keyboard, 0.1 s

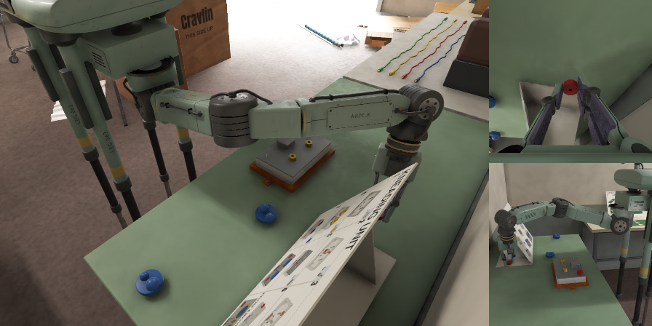R 294 558 464, -15 95 -29, 88 -1 -48, 25. Base. Camera 622, -2 66 75, 100 3 0

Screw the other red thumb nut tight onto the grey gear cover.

> a6 r3 w13 k1 q7 x8
